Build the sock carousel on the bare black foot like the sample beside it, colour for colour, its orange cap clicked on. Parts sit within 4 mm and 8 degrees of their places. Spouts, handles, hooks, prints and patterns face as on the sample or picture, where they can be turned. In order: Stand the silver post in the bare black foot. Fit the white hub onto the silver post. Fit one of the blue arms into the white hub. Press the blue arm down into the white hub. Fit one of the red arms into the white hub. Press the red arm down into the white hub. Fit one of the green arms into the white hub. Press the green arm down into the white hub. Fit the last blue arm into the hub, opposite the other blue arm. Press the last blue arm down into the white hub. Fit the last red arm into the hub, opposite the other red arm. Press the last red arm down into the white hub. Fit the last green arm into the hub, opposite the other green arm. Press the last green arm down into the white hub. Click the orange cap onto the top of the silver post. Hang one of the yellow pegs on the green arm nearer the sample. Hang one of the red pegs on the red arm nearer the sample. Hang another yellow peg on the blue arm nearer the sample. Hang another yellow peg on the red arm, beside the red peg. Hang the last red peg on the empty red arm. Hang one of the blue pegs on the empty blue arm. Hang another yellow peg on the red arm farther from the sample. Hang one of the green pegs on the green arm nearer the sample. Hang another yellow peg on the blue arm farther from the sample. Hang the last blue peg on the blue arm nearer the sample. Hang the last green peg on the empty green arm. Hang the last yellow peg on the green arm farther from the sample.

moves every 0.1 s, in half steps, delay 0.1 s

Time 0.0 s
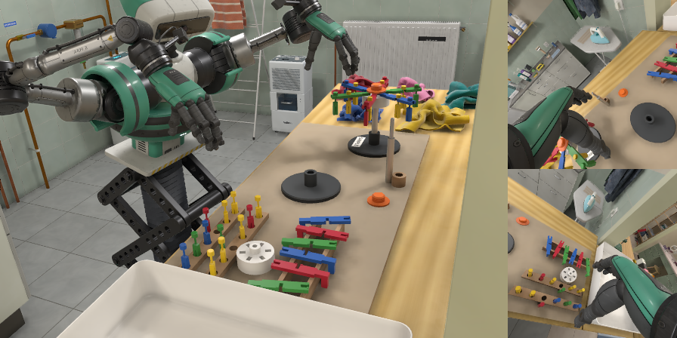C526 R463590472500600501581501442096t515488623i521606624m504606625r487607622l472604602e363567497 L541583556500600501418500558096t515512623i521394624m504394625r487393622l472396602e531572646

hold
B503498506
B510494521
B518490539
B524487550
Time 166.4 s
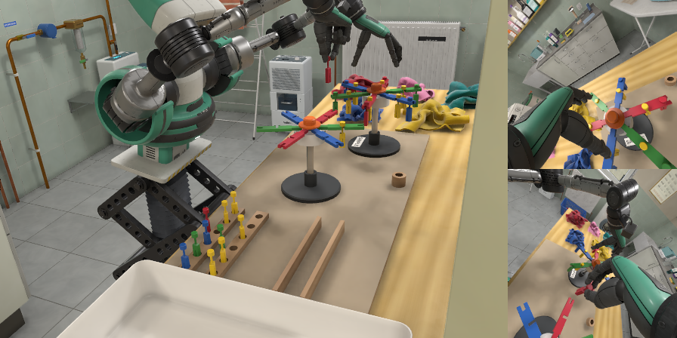C526 R543583565499600502556499583007t515536625i524557625m507558625r490541561l478540555e464557502 L580593601500600500403500525096t515512623i521394624m504394625r487393622l472396602e524582676

R521600506500486498500e522542490
R511592504500488498500
R506574501500490500500
R500552500
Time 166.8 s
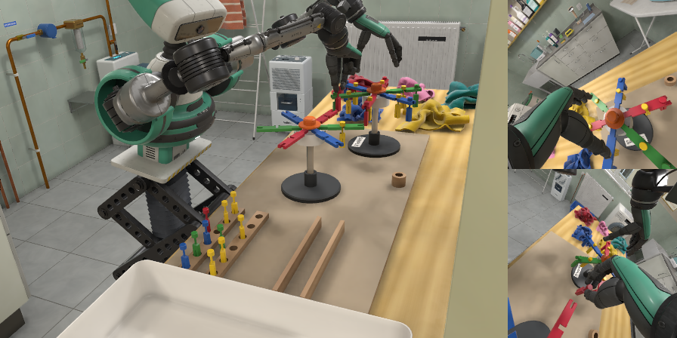C526 R548604567500600502547498588007t515536625i524557625m507558625r490541561l478540555e468566500 L580593601500600500403500525096t515512623i521394624m504394625r487393622l472396602e524582676

R500530500
hold
hold
hold
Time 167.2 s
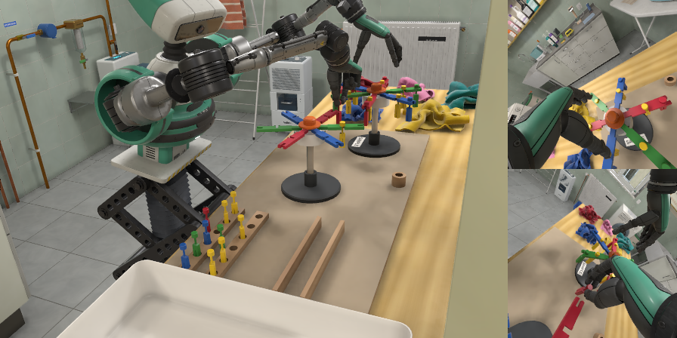C526 R548609567499600502546498589007t515536625i524557625m507558625r490541561l478540555e468568499 L580593601500600500403500525096t515512623i521394624m504394625r487393622l472396602e524582676

R498500500
hold
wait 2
R492498488498502502500
R484500476498506502500
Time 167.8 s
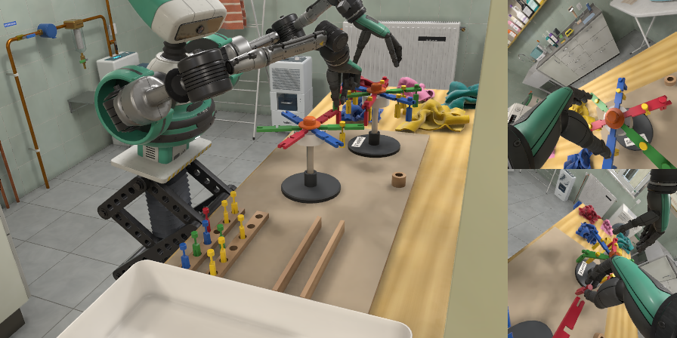C526 R547609566499600501547499588007t515536625i524557625m507558625r490541561l478540555e468567498 L580594601500600500403500525096t515512623i521394624m504394625r487393622l472396602e524582676

R483500474498508502500e477488481
R482500478e480486486
R485500483e482492486
R487500483500500502500e486498487
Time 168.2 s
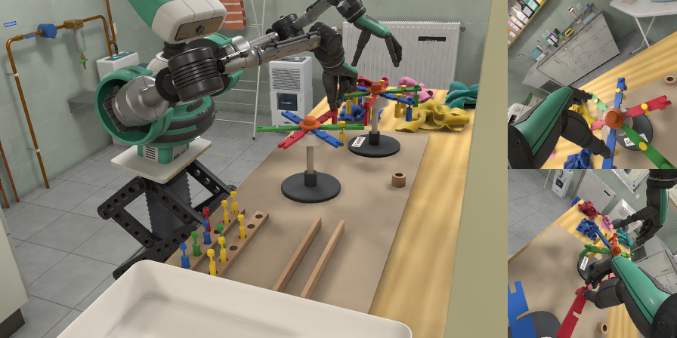C526 R544609561499600500550500587007t515536625i524557625m507558625r490541561l478540555e463565495 L580593601500600500403500525096t515512623i521394624m504394625r487393622l472396602e524582676

R487500491500496502500e496506491
R488498498500494500500
R489500502500492500500
R491502504500490500500
